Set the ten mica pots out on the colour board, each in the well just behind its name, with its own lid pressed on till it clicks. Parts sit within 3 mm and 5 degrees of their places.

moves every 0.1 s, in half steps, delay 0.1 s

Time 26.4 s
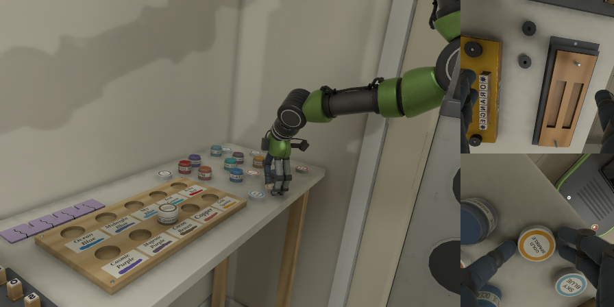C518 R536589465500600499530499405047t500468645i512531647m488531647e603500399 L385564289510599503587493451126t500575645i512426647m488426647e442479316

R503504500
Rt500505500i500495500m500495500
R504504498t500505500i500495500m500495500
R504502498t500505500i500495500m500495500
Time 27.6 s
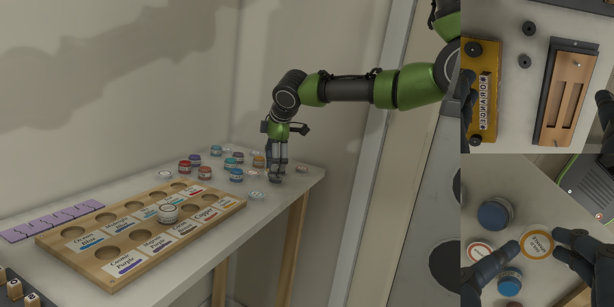C518 R534577470500600499513499401034t500473645i512524646m488524646e601501400 L385564289510599503587493451126t500575645i512426647m488426647e442479316

R476458623
R486472630
R496484633500494500500
R504494629500486500500
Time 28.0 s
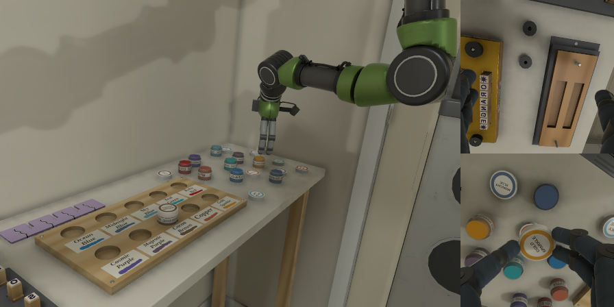C518 R529569489500600498501498400034t500473645i512524646m488523646e585507408 L384564289510599503587493451126t500575645i512426647m488426647e442479316

R510508606500482500500
R511518574503482500500
R508518539503488500500
hold
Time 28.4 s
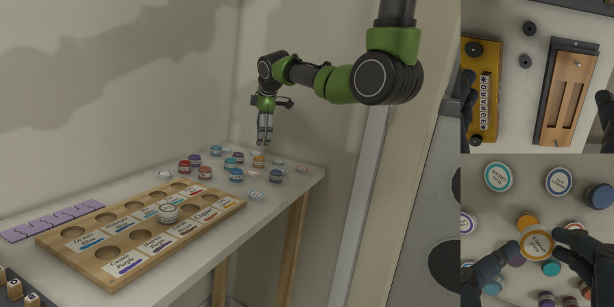C518 R529569507500600498509498400034t500473645i512524646m488523646e575510418 L384564289510599503587493451126t500575645i512426647m488426647e442479316

hold
R503500500
hold
R503504500
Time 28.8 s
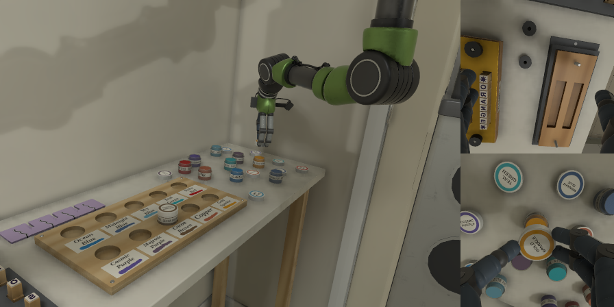C518 R529570510501600499512499401034t500473645i512524646m488523646e574510419 L384564289510599503587493451126t500575645i512426647m488426647e442479316

R502526501497500500500
R502548501
R502558501
R503554502
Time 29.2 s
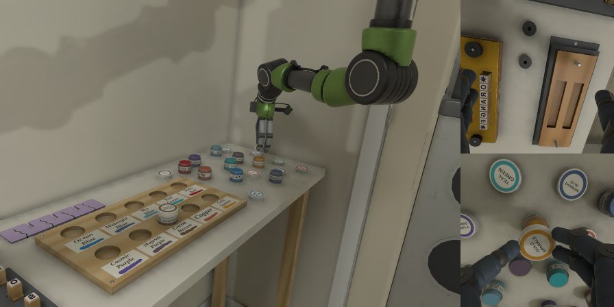C518 R529575510501600498512498401034t500473645i512524646m488523646e573510419 L384564289510599503587493451126t500575645i512426647m488426647e442479316

R503542502
R503532500
R503518500
hold
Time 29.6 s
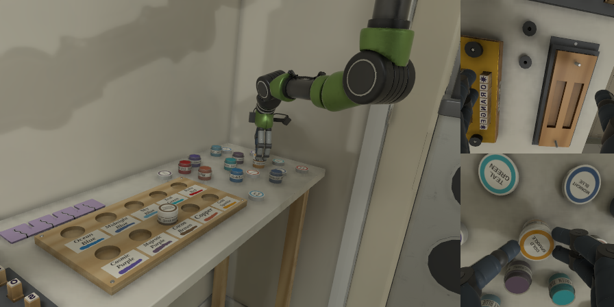C518 R529583511501600498512498401034t500473645i512524646m488523646e573510420 L384564289510599503587493451126t500575645i512426647m488426647e442479316

R503504500
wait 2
R503506500t500520494i500483495m500484495
R503510500t500533485i500472489m500473489
R503514500t500540479i500466485m500467485
R503520500i500466484
